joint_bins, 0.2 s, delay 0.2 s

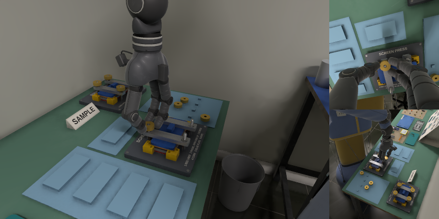R joints 125 0 -116 121 -50 17 -84, 507 155 871, -1 0 -100, 40 -92 0, 19, tips 0 -22 176, 15 20 178, -15 20 178. Torso joints 564. Camera 114 341 1157, 75 -44 -50, -49 -87 4

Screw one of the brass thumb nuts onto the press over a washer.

122 130 134 127 119 126 200 8 128 128 128 128 128 128 128 128 128 128
